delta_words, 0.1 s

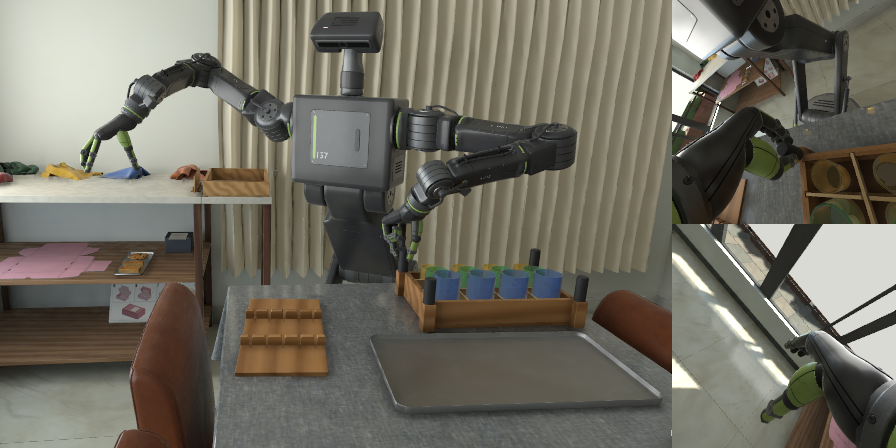R -568 212 1392, 0 100 0, -87 0 -49, 96, tips 15 -12 123, 21 106 124, 4 106 125, -13 107 122, -28 104 102. L 175 366 1226, -1 100 0, 48 0 -87, 14, tips 18 -30 124, 24 -60 126, 6 -60 125, -11 -43 56, -22 -42 51. Base. Camera 1219, 1 24 97, 100 -4 0

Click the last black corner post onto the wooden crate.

R left 1t500500500 L left 1 up 1 near 1 tipaway 0 close 14t501466485i497520492m500516492r500500500l501501501 B500500500
